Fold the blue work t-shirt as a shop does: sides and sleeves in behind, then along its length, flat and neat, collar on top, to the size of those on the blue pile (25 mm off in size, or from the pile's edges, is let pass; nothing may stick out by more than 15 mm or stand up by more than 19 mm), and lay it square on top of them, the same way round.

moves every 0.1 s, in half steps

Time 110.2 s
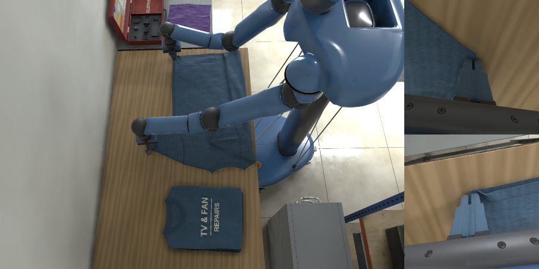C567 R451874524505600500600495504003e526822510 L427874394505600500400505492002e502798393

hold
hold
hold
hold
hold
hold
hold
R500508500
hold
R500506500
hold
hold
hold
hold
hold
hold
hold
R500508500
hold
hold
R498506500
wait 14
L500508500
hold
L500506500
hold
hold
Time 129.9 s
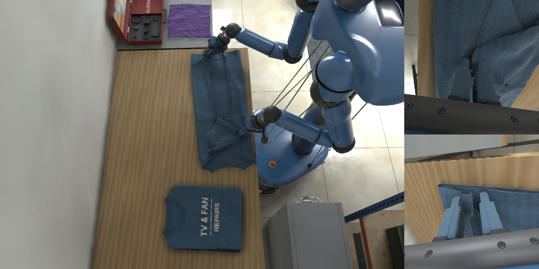C567 R495870526442582500582558504027e603836501 L538868407451587499413452492018e640826379

R502496500 L502494500
hold
R502498500
R504494500 L502496498
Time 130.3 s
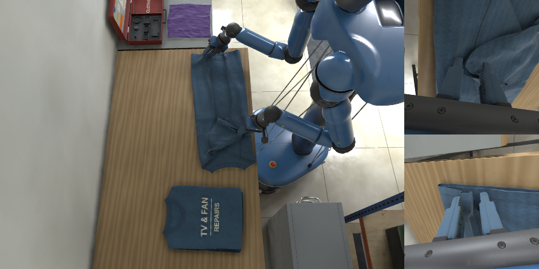C567 R495870526442582500582558504027e603836501 L538868407451587499413452492028e641826378

R506490500500500498504 L504492498500500498504
R508486500500500496500 L506488500
R510484500500500494508 L506484500500500496507
R510482500500500494500 L508484500
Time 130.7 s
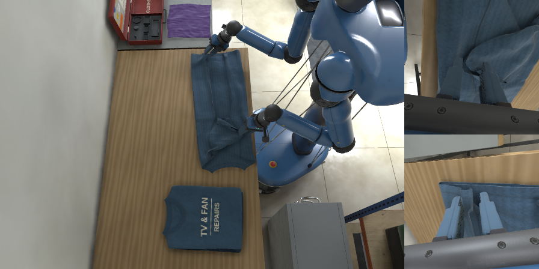C567 R497867527445584500584555504033e603836501 L539865407453589499412454492028e640826379

R510482500500500494511 L506482500500500498510
R512482500498500494500 L506484500500500496500
R512484498498500496500 L506484500500500496506
R510488498500500496500 L506486500
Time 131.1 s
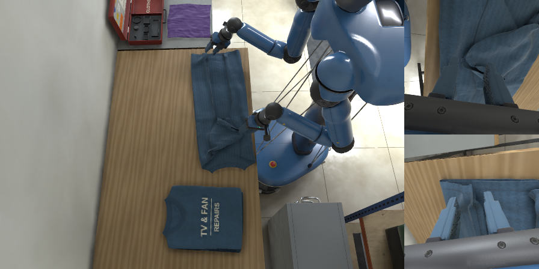C567 R500863526448586499586552504038e602836501 L541861407455590499411456492040e640826379

R508490500500500496500 L504490500500500498500
L502494500
R500498500
hold
hold
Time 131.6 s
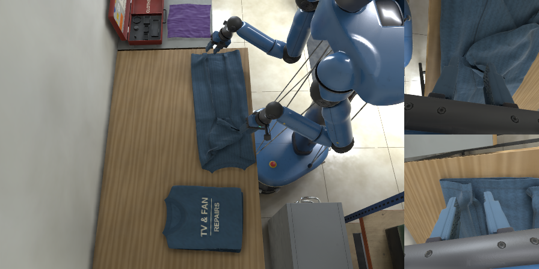C567 R500862526449586499586551504038e601836501 L541860407456590499410456492040e640826379

R500498500
R500492500e500492500 L500492500e500492500
R500478500e500478500 L500478500e500478500
R500464500e500464500 L500464500e500466500
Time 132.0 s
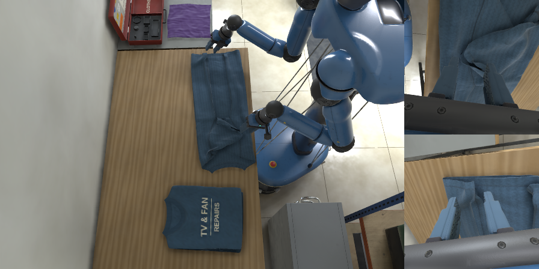C567 R500860526449586499586551504038e601834501 L541858407456590499410456492040e639824379

R500454500e498460500 L500452500e498460502
R500448500e496458502 L500448500e496460502
R500452500e498460500 L500454500e498460502
R500460500e500460500 L500462500e500460500
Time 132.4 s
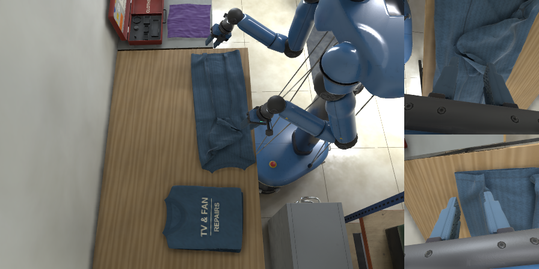C567 R500848526449586499586551504038e601825501 L541846407456590499410456492040e639815379

R500462500e500460500 L500460500e500460500
R502460500e500460500 L500458500e500460500
R502460500e500460500 L500460500e502460500
R500462500e500460500 L502462500e502460500
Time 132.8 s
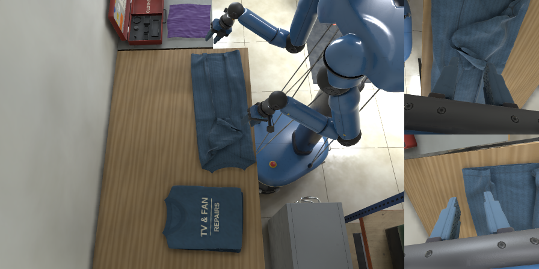C567 R500840526449586499586550504038e601816501 L541838407456590499411456492040e639806379

R500464500e500460500 L502466500e502460500
R500474500e504460498 L500474500e504458500
R500488500 L500488500
hold
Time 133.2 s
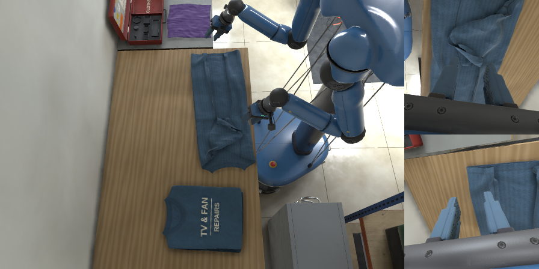C567 R500835526449586499586551504038e601808501 L542833407456590499410456492040e640798379

hold
hold
hold
hold
B500497493
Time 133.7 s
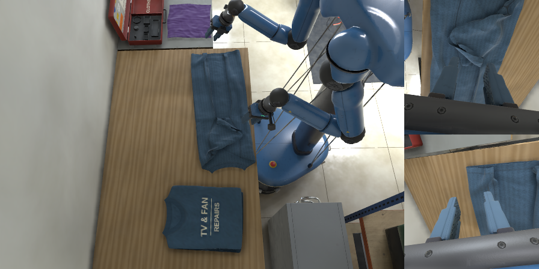C567 R500834527449586499586551504038e601809501 L541833407456590499410456492040e640799379

B501490479
B503483464
B505477451
B505472441
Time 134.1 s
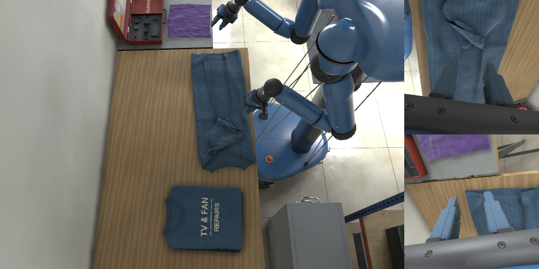C567 R508834544450586505586551495038e606809509 L537833421456590504410456501040e631799384

B505469434
B505468432
B505469433
B505471438
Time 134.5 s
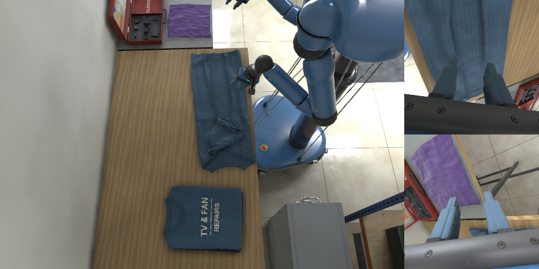C567 R528835580452586514583550477038e617809525 L531833454458590512412456519040e616799397

B504476446
B503481458
B502487472
B501494487
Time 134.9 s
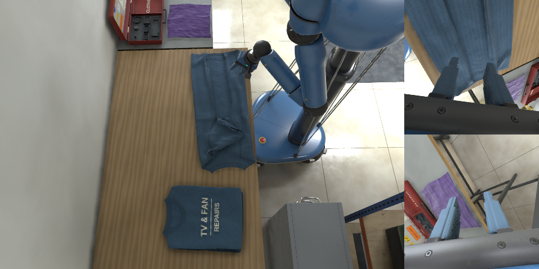C567 R546835602454586521579551466038e626809534 L531833476460590518416456531040e608799407

hold
hold
hold
hold
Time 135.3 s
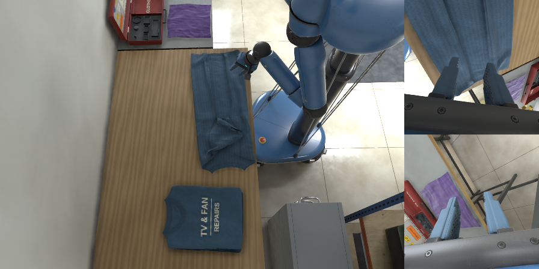C567 R546834600454586521579551466038e626809534 L531833474460590518416456531040e607799407

hold
R499504494497504499500 L492502508497504499500 B500500500
R496506482495508498500 L483508510495508498500
R495508474493508494500 L476510511492510497500
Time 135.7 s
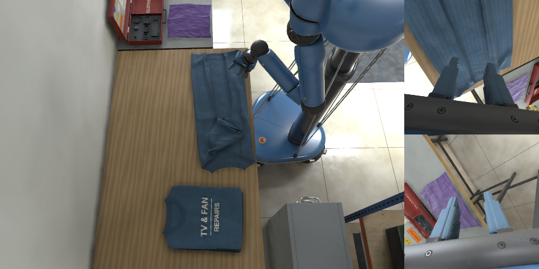C567 R546835598456587521579549462038e627809534 L529834477462591517417458536040e606800410

R493510468491510495500 L473510514491512495500
R492512466491512495500 L471512517491514495500
R494514466489514494500 L470514520490516493500
R493514464488516492500 L467514524489518494500
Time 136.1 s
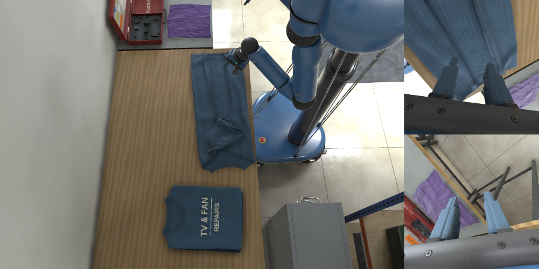C567 R544838590462591518576542451038e627809534 L522837480468593515420465548040e599805419

R491516460488516492500 L466516526489518494500
R489516455486516493500 L463518525487518495500
R490518452486518493500 L461518526486520493500
R490518452486518493500 L461518530486522493500
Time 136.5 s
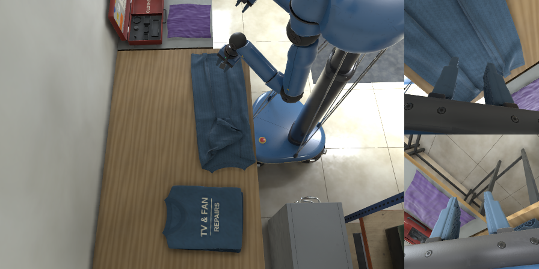C567 R542842580470594514571532437038e626809534 L514841486474596509427474563040e588808430

R489518450485518491500 L462518532486522493500
R488518448483520492500 L463518534486522493500
R487520447483520492500 L463520536486522493500
R487520447483520492500 L464520538486524493500
